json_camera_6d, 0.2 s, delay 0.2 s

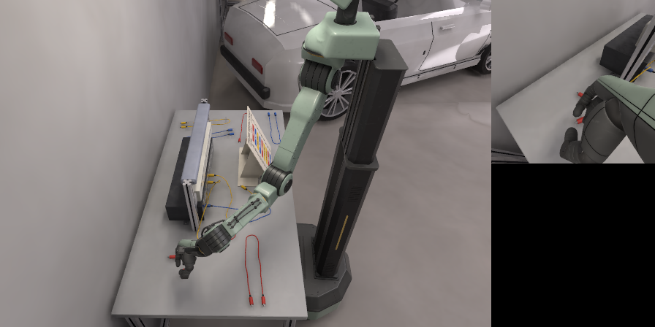R -235 383 1130, -35 90 27, -40 -41 82, 12, tips 22 34 128, 23 79 131, 8 52 90, -13 48 80. Base. Camera 1977, -1 -73 -68
{"arm": {"position": [-0.235, 0.383, 1.130], "rotation": [-0.844, -0.176, -0.506, -0.405, -0.410, 0.818], "gripper": 0.012, "thumb": [0.022, 0.034, 0.128], "index": [0.023, 0.079, 0.131], "middle": [0.008, 0.052, 0.090], "ring": [-0.013, 0.048, 0.080]}, "base": [0.000, 0.000, 0.000]}

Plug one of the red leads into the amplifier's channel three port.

{"arm": {"position": [-0.242, 0.347, 1.182], "rotation": [-0.815, -0.199, -0.545, -0.381, -0.525, 0.761], "gripper": 0.013, "thumb": [0.022, 0.034, 0.128], "index": [0.023, 0.079, 0.131], "middle": [0.008, 0.052, 0.090], "ring": [-0.014, 0.048, 0.080]}, "base": [0.000, 0.000, 0.000]}
